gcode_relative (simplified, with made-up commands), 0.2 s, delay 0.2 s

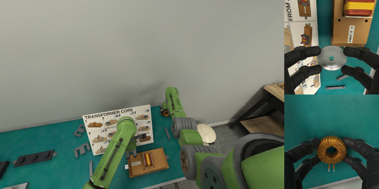R 603 -336 26, 0 0 -100, 32 95 0, 38, tips 19 -27 146, 18 27 146, -18 28 146, -18 -28 146. L 343 2 141, 0 0 -100, -100 0 0, 34, tips 19 26 130, 18 -25 130, -18 -25 130, -18 25 130. Base. Head -12 46. Camera 113 -18 826, 68 -14 -72, -21 -98 0

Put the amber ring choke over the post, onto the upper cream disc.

T1 G91 G1 X-15.8 Y0.7 Z41.5 A-0.1 B-0.2 C-5.6 S23.5
T2 G91 G1 X0.0 Y0.0 Z0.0 A0.0 B0.0 C0.0 S19.8
